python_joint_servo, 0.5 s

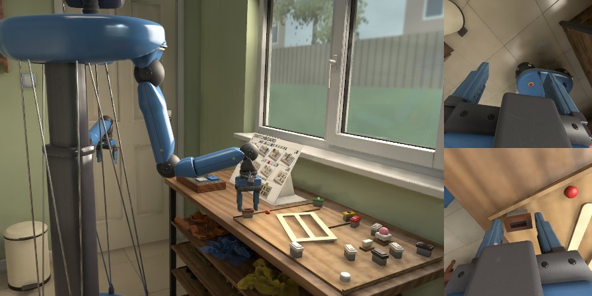R joints 74 6 103 0 -108 -106, 190 -588 51, 0 -1 -100, 53 -84 1, 55. L joints 16 20 87 0 -108 -16, 535 350 76, 0 0 -100, 0 -100 0, 94. Torso joints 681. Base. Camera -1141 -968 548, 92 34 -18, 35 -94 2
right.servo_j([1.284, 0.100, 1.795, -0.003, -1.884, -1.849])
right.gripper.move(0.055)
left.servo_j([0.287, 0.355, 1.526, 0.000, -1.882, -0.287])
left.gripper.move(0.094)
torso.move(0.681)
base.move(0.000, 0.000, 0.000)

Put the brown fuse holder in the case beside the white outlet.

right.servo_j([1.285, 0.104, 1.782, 0.000, -1.881, -1.848])
right.gripper.move(0.015)
